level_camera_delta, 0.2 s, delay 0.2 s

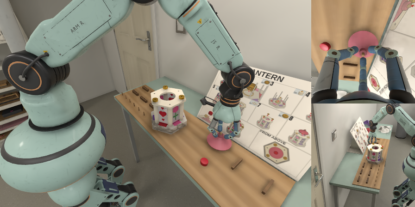R 226 449 403, 0 100 0, 96 0 28, 29, tips 0 -22 146, 20 11 146, -19 11 146. Base. Camera 513, -4 58 81, 100 7 0

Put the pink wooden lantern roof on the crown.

R500504500500500500491t500506498i491496497m509495497
